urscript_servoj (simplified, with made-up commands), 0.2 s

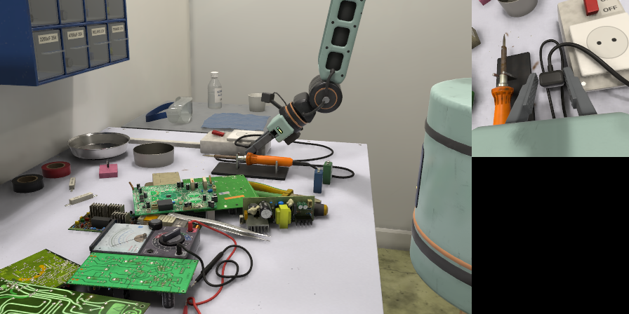R joints 33 71 5 99 117 39 10, 632 -174 28, 69 31 -65, 40 -92 0, 41. Torso joints 224. Camera -27 751 388, 57 -76 -31, -80 -60 0
servoj([0.5780, 1.2324, 0.0883, 1.7207, 2.0460, 0.6883, 0.1743])
rq_move(124)
set_torso([0.224])

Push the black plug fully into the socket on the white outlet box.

servoj([0.5779, 1.2336, 0.0884, 1.7185, 2.0441, 0.6875, 0.1764])
rq_move(252)
